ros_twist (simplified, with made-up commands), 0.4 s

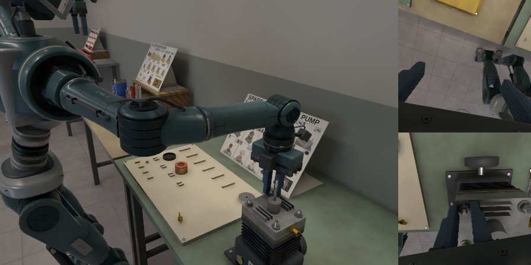R 398 -605 195, 0 0 -100, 9 -100 0, 18. L 283 396 512, 0 0 -100, 0 -100 0, 110. Base. Camera -95 -960 605, 55 73 -40, 80 -60 0

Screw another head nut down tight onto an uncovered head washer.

right_twist: {linear: {x: 0.000, y: 0.000, z: 0.007}, angular: {x: 0.00, y: 0.00, z: 0.10}}
right_gripper: {position: 0.027}
left_twist: {linear: {x: 0.000, y: 0.000, z: 0.000}, angular: {x: 0.00, y: 0.00, z: 0.00}}
left_gripper: {position: 0.110}
cmd_vel: {linear: {x: 0.000, y: 0.000}, angular: {z: 0.000}}
